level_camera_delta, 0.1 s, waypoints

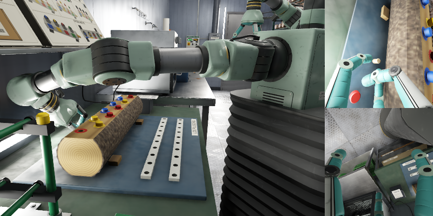R 391 -7 1080, 0 100 0, -88 0 -47, 142, tips 0 -82 147, 71 41 147, -71 41 147. L -256 280 759, 45 67 59, 53 -73 43, 33, tips 0 -25 110, 21 -12 147, -21 -12 147. Base. Camera 331, 1 26 97, 100 -2 0

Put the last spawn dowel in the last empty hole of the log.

R501500500500500500500 L512509510500500501501t500500500i500500500m500500500 B500500500
